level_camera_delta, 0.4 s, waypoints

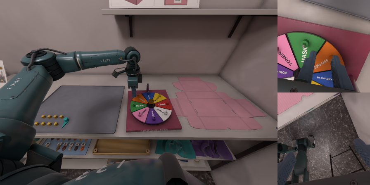R 471 248 118, 0 100 0, 96 0 -27, 110. L -27 341 404, 1 100 0, -2 0 100, 29. Base. Head 16 40. Camera 1300, 0 64 77, 100 0 0

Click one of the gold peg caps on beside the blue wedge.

R500500500500500500500 L355505468500500501500 B500500500
